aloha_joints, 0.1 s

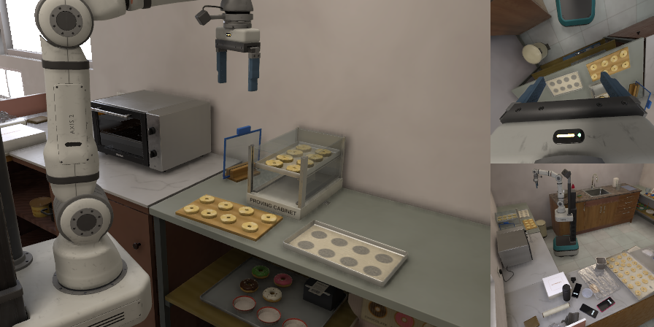R joints 11 -4 87 0 97 -11, 424 -72 529, 0 0 -100, 0 100 0, 110. Torso joints 509. Base. Camera -198 -917 719, 57 74 -35, 80 -61 2
[0.198, -0.075, 1.525, 0.000, 1.692, -0.198, 1.00, 0.509, 0.000, 0.000, 0.000]

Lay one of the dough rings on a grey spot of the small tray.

[0.188, -0.071, 1.522, -0.002, 1.691, -0.196, 1.00, 0.509, -0.022, 0.001, 0.103]
